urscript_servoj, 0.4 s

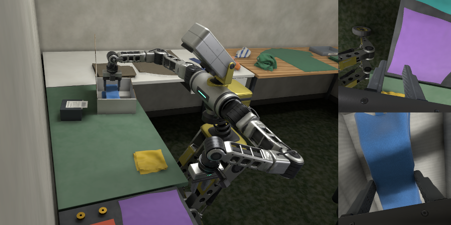R joints 91 77 -93 75 -92 89 97, 420 -551 94, -1 -5 -100, -99 17 0, 71. L joints 136 94 -122 109 -78 101 -71, 329 423 164, 0 -17 -99, 100 -1 0, 31. Torso joints 356. Base. Camera 790 1038 895, -38 -78 -50, -92 38 11
servoj([1.5883, 1.3512, -1.6152, 1.3077, -1.6095, 1.5499, 1.6952]) # right
rq_move(91) # right
servoj([2.3749, 1.6339, -2.1348, 1.9082, -1.3655, 1.7602, -1.2472]) # left
rq_move(184) # left
set_torso([0.356])
set_base([0.000, 0.000, 0.0000])

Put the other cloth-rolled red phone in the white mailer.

servoj([1.5261, 1.3749, -1.6325, 1.3419, -1.6049, 1.4698, 1.7089]) # right
rq_move(101) # right
servoj([2.3751, 1.6351, -2.1344, 1.9088, -1.3660, 1.7608, -1.2475]) # left
set_base([0.000, 0.000, 0.0003])
